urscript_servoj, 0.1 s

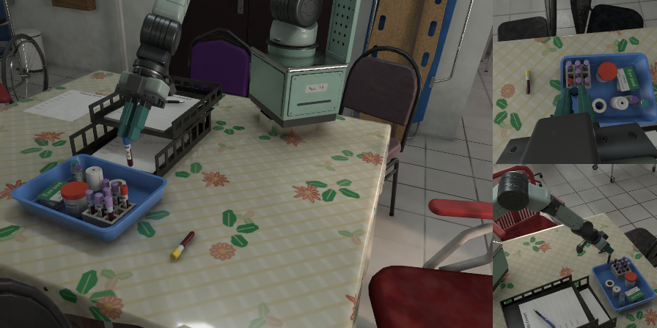R joints -15 50 19 94 -45 3 16, 567 305 938, 45 41 -79, 75 -66 8, 13. Camera 663 1093 1316, -37 -78 -50, -92 40 5
servoj([-0.2542, 0.8669, 0.3314, 1.6357, -0.7838, 0.0560, 0.2857])
rq_move(219)

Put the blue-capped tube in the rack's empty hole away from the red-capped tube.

servoj([-0.2645, 0.8863, 0.2463, 1.6323, -0.7371, -0.1383, 0.3237])
rq_move(255)
